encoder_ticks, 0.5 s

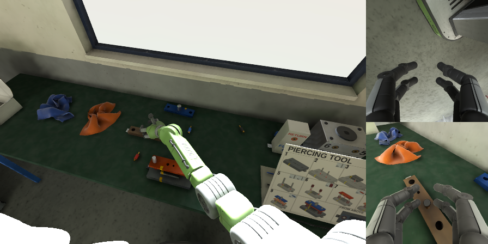R joints -29 26 15 44 31 -37 73, 678 192 923, 60 56 -57, 68 -73 0, 28, tips 18 -22 147, 18 22 146, -18 21 146, -18 -22 147. L joints 99 -16 15 45 140 52 137, -22 366 574, -31 -1 -95, -60 -78 20, 39, tips 18 28 147, 18 -28 146, -18 -28 146, -18 28 147. Torso joints 803. Base. Head 0 50. Camera 110 2 1645, 64 0 -77, 0 -100 0
1716,2339,2216,2550,2404,1632,2875,28,18,-22,147,18,22,146,-18,21,146,-18,-22,147,3171,1866,2215,2561,3646,2635,3612,39,18,28,147,18,-28,146,-18,-28,146,-18,28,147,803,0,0,2048,2049,2617

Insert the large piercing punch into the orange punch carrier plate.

1715,2349,2205,2538,2405,1647,2864,28,18,-21,147,18,21,146,-18,21,146,-18,-21,147,3171,1866,2215,2561,3646,2636,3612,40,18,28,147,18,-28,147,-18,-28,147,-18,28,146,803,0,0,2048,2049,2616
